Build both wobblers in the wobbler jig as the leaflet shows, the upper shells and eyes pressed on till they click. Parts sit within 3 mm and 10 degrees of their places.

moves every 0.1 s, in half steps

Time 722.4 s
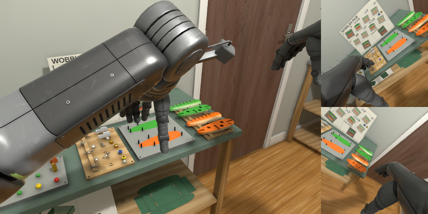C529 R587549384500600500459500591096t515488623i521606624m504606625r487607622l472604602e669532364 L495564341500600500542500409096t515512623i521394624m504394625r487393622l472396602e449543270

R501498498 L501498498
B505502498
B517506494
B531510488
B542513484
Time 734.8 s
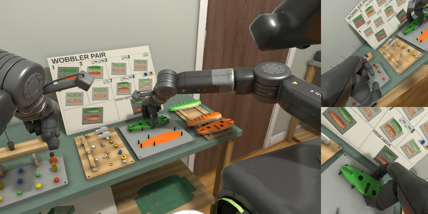C529 R490617434501600500453500588046t516516624i524577625m507578625r490543556l478542551e579561395 L440578349500600500535500406008t518470607i518437608m506456575r490460566l479461560e429565260

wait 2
Rt501511499i499495500m499494499
Rt500504500i500498500m500498500
Rt500499500i500501500m500501500
Rt500499500i500501500m500501500
Rt500498500i500502500m500502500
Rt500498500i500503500m500503500
Rt500498500
Rr500499502l500499501
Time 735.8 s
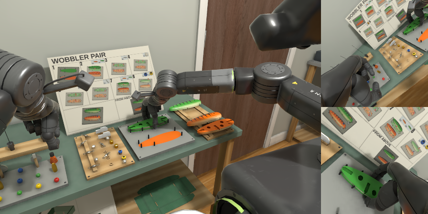C529 R490617434501600500453500588054t515513624i524581625m507581625r490543556l478542551e579561395 L440578349500600500535500406008t518470607i518437608m506456575r490460566l479461560e429565260

Rr500498504l501498503
Rr500499503l501498506
Rr500499506l500499504
Rr500499505l500500502
Rr500500504l500500502
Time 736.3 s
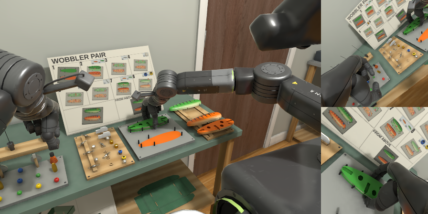C529 R490617434501600500453500588054t515512624i524581625m507582625r490541563l478540556e579561395 L440578349500600500535500406008t518470607i518437608m506456575r490460566l479461560e429565260

Rr500500502
R503488497r500500502
R503472497l500500502
R521458497
R551454495r500500501
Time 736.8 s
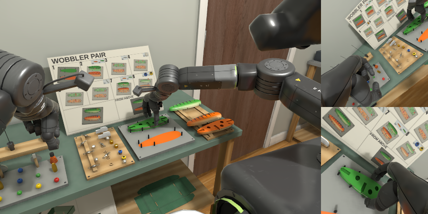C529 R493612434501600501453500588054t515512624i524581625m507582625r490541565l478540559e581558396 L440578349501600500535500406008t518470607i518437608m506456575r490460566l479461560e429565260

R580462493l501499501
R599476491
R607490488
R609498489
R609500489
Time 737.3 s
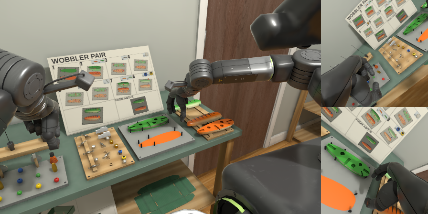C529 R518608431501600501453500588054t515512624i524581625m507582625r490541566l479539560e606553401 L440578349501600500535500406008t518470607i518437608m506456575r490460566l479461560e429565259

R609500489
R610500487497500501500e602492490
R612500488e605494483
R607500488e600504478
R602506490
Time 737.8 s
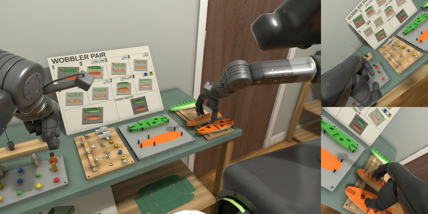C529 R544608428500600500453500588054t515512624i524581625m507582625r490541566l479539560e634552397 L440578349501600500535500406008t518470607i518437608m506456575r490460566l479461560e429565259

R579512492
R549518494
R526518497
hold
hold
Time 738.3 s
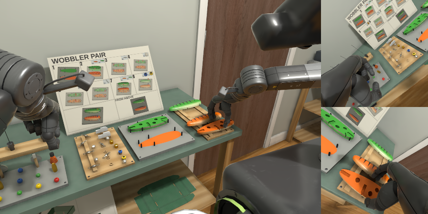C529 R555612427500600500453500588054t515512624i524581625m507582625r490541566l479539560e646555394 L440578349501600500535500406008t518470607i518437608m506456575r490460566l479461560e429565259

hold
hold
R501510498
R501520498
R503524499
R503516499
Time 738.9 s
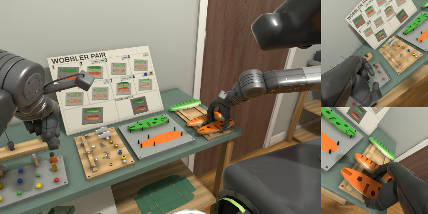C529 R555616427500600500453501588054t515512624i524581625m507582625r490541566l479539560e645557394 L440578349500600500535500406008t518470607i518437608m506456575r490460566l479461560e429565259

hold
R503502499
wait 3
Rt500505500i500495500m500495500
hold
Ri500495500m500495500
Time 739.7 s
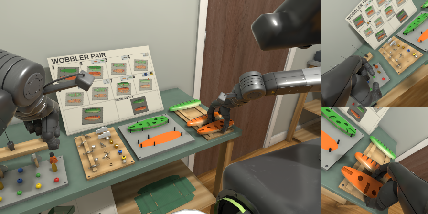C529 R555617427500600500453501588049t515514625i524578625m507579626r490541566l479539560e645557394 L440578349500600500535500406008t518470607i518437608m506456575r490460566l479461560e429565259

Rt500501500i499500500m500499500
Rt500506499i499498500m500497499r500500499l500500499
Rt500512498i499495499m499495498r500500497l500500497
Rt500515498i500493499m499493498l501500497
Rr500500497
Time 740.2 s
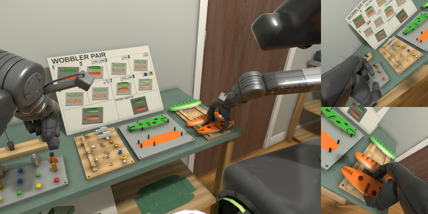C529 R555617427500600500453501588046t515516624i524577625m506578625r490540563l479539557e645557394 L440578349500600500535500406008t518470607i518437608m506456575r490460566l479461560e429565259

Rt501515498i500492499m500492499r500500497l501501497
Ri499492499
Rr500500497
Rr500500497l500500498
hold
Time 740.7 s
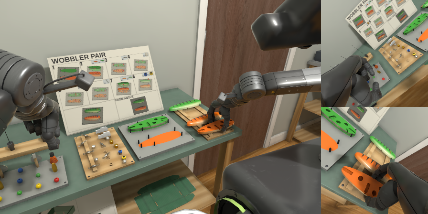C529 R555617427500600500453501588046t515516624i524577625m506577626r491540560l479540554e645557394 L440578349500600500535500406008t518470607i518437608m506456575r490460566l479461560e429565259

R501496498r499501497l500500498
R501484498
R497470497
R477458492r500501499l500501499
R450454484
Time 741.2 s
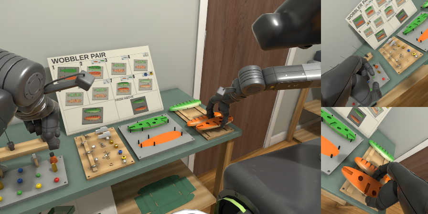C529 R554612427500600500453500588046t515516624i524577625m506577626r490541557l479540552e644555395 L440578349500600500535500406008t518470607i518437608m506456575r490460566l479461560e429565259

R421466475e426472521
R400482469r500501499l500501499e403474523
R393494465
R391496465
R393498465
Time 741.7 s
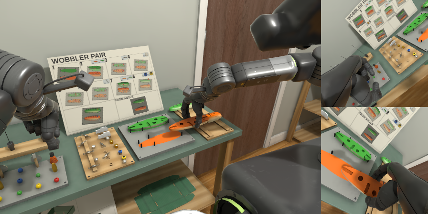C529 R525607418501600500453501588046t515516624i524577625m506577626r490542556l478542551e619550400 L440578349500600500535500406008t518470607i518437608m506456575r490460566l479461560e429565259

R394500466
R401504467
R411508469
R435516479
R467520489
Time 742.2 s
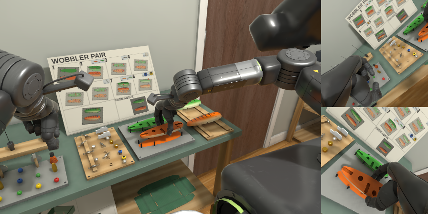C529 R503610412501600500453501588046t515516624i524577625m506577626r490542556l478542551e594551399 L440578349501600500535500406008t518470607i518437608m506456575r490460566l479461560e429565260

R491516496
L504496500
hold
hold
hold
R502504501502500501500
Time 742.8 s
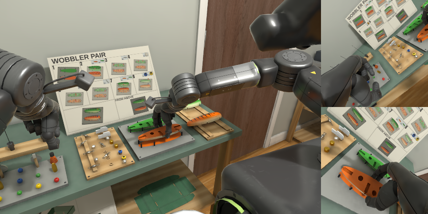C529 R502612411501600500453500588046t515516624i524577625m506577626r490542556l478542551e593553398 L440578349500600500535500406008t518470607i518437608m506456575r490460566l479461560e429565260

R502512501
R501516498
R501516498
R503514499
R503510499
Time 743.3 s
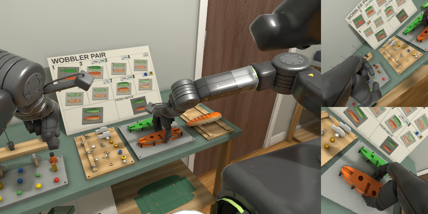C529 R502617411500600501453500588046t515516624i524577625m506577626r490542556l478542551e592555399 L440578349500600500535500406008t518470607i518437608m506456575r490460566l479461560e429565260

R503504499
R503500499
hold
hold
Rt500507499i500496500m500496499
Rt499500500i500499500m500499500
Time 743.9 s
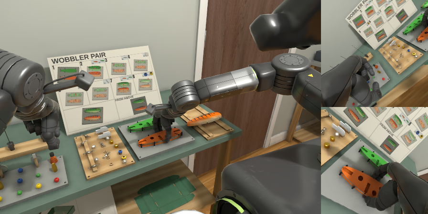C529 R502617412500600501453500588047t515515624i524577625m506577626r490542556l478542551e592555399 L440578349500600500535500406008t518470607i518437608m506456575r490460566l479461560e429565260

Rt500499500i500501500m500501500
Rt500499500i500502500m500502500
Rt500499500i500503500m500503500
Rt500498500i500503500m500503500
hold
Rr500500503l500499503
Rr500499504
